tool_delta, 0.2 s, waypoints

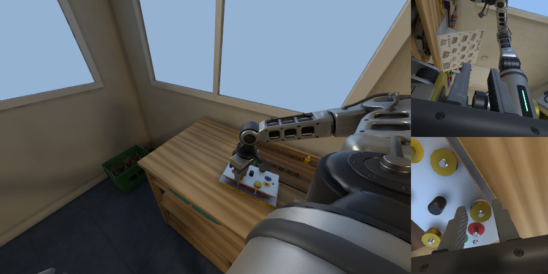R 143 454 356, 1 100 -1, -75 0 -66, 35. L -251 318 40, 92 0 40, 0 -100 -1, 25. Base. Camera 1319, 0 59 81, 100 0 0

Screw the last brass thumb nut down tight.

R501500500500500478465 L500500500499500500500 B500500500
